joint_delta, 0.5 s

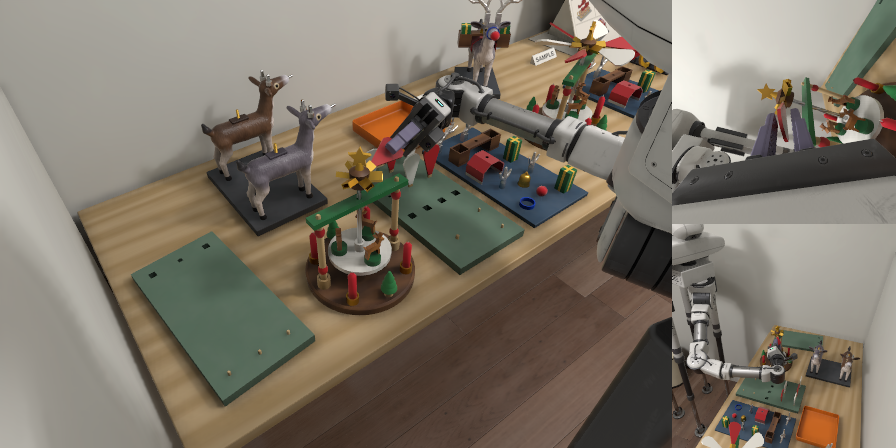R joints 56 65 -86 85 -25 95 -30, 660 80 217, -56 83 1, 43 30 -85, 20. Torso joints 672. Base. Camera 43 370 679, 71 -22 -67, -33 -94 -4

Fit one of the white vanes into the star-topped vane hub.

R495505506474504520495500 B500500500
